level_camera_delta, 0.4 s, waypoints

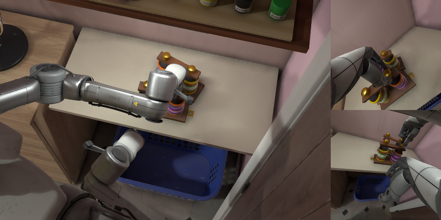R -107 1184 468, -20 97 16, 62 0 78, 44, tips 12 9 134, 16 92 135, 7 47 80, -11 43 71. L 64 1139 651, 0 100 2, -37 2 -93, 13, tips 15 -29 135, 16 -69 135, 7 -47 80, -11 -43 71. Base. Camera 1287, 2 89 45, 100 -2 0

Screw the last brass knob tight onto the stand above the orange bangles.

R500500500500500500499t500500500i500500500m500500500r500500500 L500499500500514500487t507452476i509543477m500500495r500500495 B500500500
